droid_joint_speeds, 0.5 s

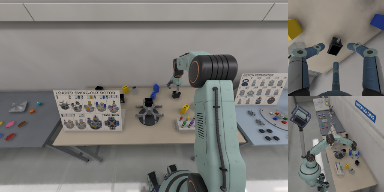R joints 19 37 75 -6 52 -6, 569 -234 125, 8 -17 -98, 98 -16 11, 67, tips 0 -42 146, 36 21 147, -36 20 146. Torso joints 255. Base. Camera 51 188 683, 66 -18 -73, -27 -96 0

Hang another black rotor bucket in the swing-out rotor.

[0.07, 0.22, -0.35, -0.07, 0.24, 0.65, 0.52, 0.000, 0.000, 0.000, 0.000, 0.000, 0.000, 0.000, 0.000, 0.000, 0.000, 0.000, 0.000, 0.000]
